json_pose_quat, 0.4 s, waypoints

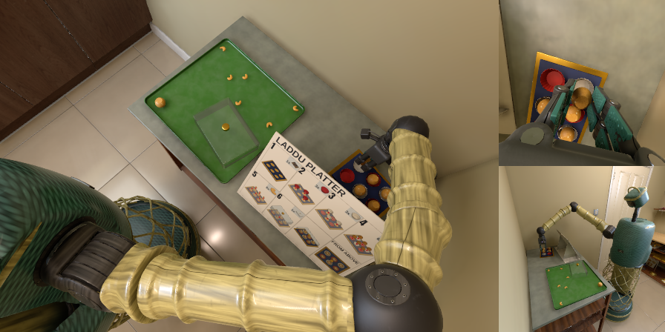R 656 -716 77, 1 0 -100, 89 -46 1, 32. Base. Camera 225 -447 930, 27 8 -96, 42 -91 4
{"arm": {"position": [0.656, -0.716, 0.077], "rotation": [0.003, 0.855, 0.519, 0.003], "gripper": 0.032}, "base": [0.000, 0.000, 0.000]}

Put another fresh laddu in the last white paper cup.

{"arm": {"position": [0.657, -0.717, 0.055], "rotation": [0.002, 0.855, 0.519, 0.004], "gripper": 0.028}}
